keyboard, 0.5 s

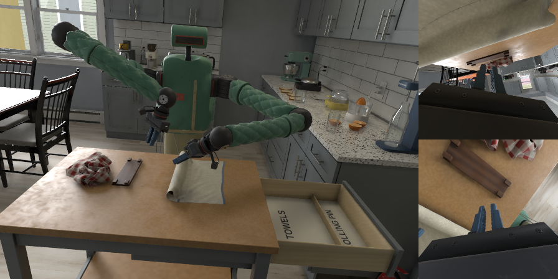R -220 490 1137, -30 95 -6, -70 -18 69, 13. L -89 515 1019, -79 60 12, -41 -37 -83, 13. Base. Camera 1473, 3 37 93, 100 -8 0

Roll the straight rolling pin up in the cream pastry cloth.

R> a131 f5 s65 k2 e20 l8 L> a36 f19 w41 i21 q17 j9
